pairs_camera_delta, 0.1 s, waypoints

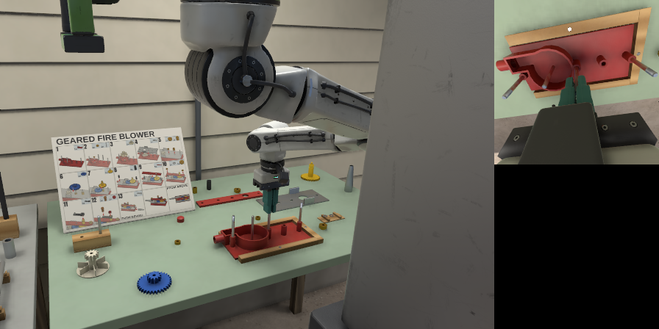R 67 129 1139, -3 94 34, 89 -13 44, 7. Base. Camera 609, 4 -94 -33

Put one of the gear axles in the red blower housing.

position x=-2 y=+24 z=+8 rotation rx=-0.6 ry=-0.2 rz=+0.4 grip=-6 | base forward=+0 left=+0 turn_left=+0.0
